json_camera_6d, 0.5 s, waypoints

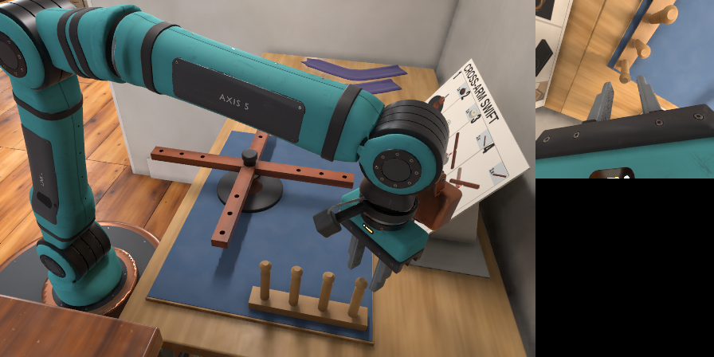R 145 137 561, -2 77 64, -56 -54 63, 36. Camera 609, 2 -77 -64
{"arm": {"position": [0.145, 0.137, 0.561], "rotation": [-0.831, 0.342, -0.439, -0.556, -0.543, 0.629], "gripper": 0.036}}

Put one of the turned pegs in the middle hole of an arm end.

{"arm": {"position": [0.144, 0.160, 0.580], "rotation": [-0.831, 0.348, -0.434, -0.556, -0.542, 0.631], "gripper": 0.036}}
